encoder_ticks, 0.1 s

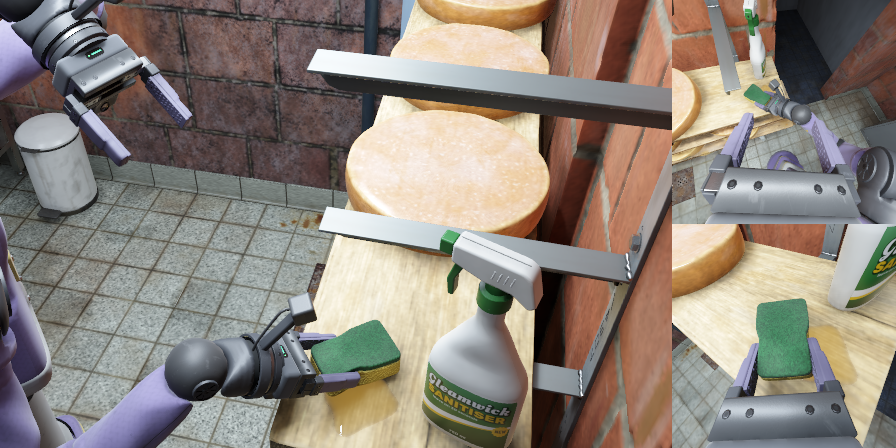R joints -10 15 17 131 -163 60 3, 365 -271 1293, 89 -11 -43, -12 -99 0, 51. L joints 104 8 -52 113 -98 79 43, 240 -138 1586, 30 -76 -57, -93 -37 0, 68. Torso joints 717. Camera 102 -690 1961, 39 63 -67, 85 -53 0
1937,2215,2241,3539,189,2725,2084,51,3227,2141,1454,3339,932,2945,2537,68,717

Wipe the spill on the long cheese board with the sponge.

1895,2156,2313,3552,221,2704,2013,48,3229,2137,1452,3337,929,2944,2540,68,717
